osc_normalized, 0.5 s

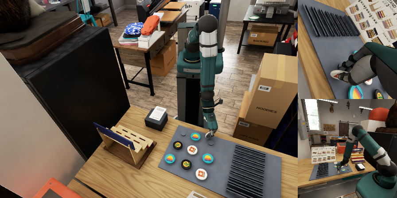R 527 142 944, 0 0 -100, 97 26 0, 4, tips 15 33 125, 24 48 125, 7 54 125. Base. Camera 1194 41 1845, -69 -26 -68, -23 96 -13

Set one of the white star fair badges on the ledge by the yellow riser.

[0.000, 0.000, 0.000, 0.000, 0.000, 0.000, 1.00, 0.001, 0.007, 0.005, -0.001, -0.013, -0.005, 0.000, -0.013, 0.000, 0.000, 0.000, 0.000]
